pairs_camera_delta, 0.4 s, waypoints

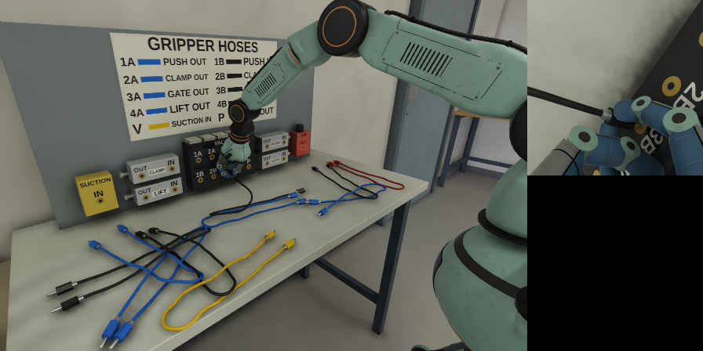R -112 -2 955, -23 75 62, -59 -62 52, 18, tips 0 28 102, 11 1 143, -12 1 143. Base. Camera 413, -1 -93 -37

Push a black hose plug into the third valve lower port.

position x=+0 y=-5 z=-2 rotation rx=+0.3 ry=+0.0 rz=+0.3 grip=-3 thumb thumb_x=+0 thumb_y=+0 thumb_z=+0 index index_x=-21 index_y=-2 index_z=-12 middle middle_x=+21 middle_y=-2 middle_z=-12 | base forward=+0 left=+0 turn_left=+0.0
